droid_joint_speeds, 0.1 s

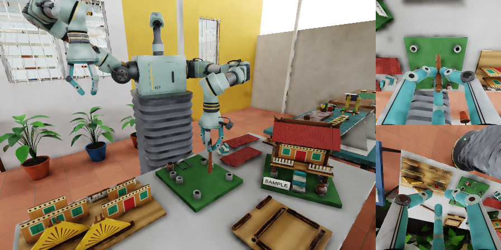R joints -13 130 22 113 -81 95 94, 375 -364 440, 0 0 -100, 0 100 0, 29, tips 0 -23 147, 20 11 147, -20 11 147. L joints 90 12 -97 78 -120 101 -13, 549 25 207, -1 1 -100, 67 -74 -1, 6, tips 0 12 146, 10 -5 146, -9 -6 146. Torso joints 436. Base. Camera 1104 -328 530, -86 40 -33, 43 90 -2

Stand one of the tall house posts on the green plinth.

[0.00, 0.00, 0.00, 0.00, 0.00, 0.00, 0.01, 0.79, 0.000, 0.000, 0.000, 0.000, 0.000, 0.000, 0.000, 0.000, 0.000, -0.06, -0.69, -0.04, -1.04, 0.10, -0.03, -0.34, 1.00, 0.000, 0.000, 0.000, 0.000, 0.000, 0.000, 0.000, 0.000, 0.000, 0.000, 0.000, 0.000, 0.00]
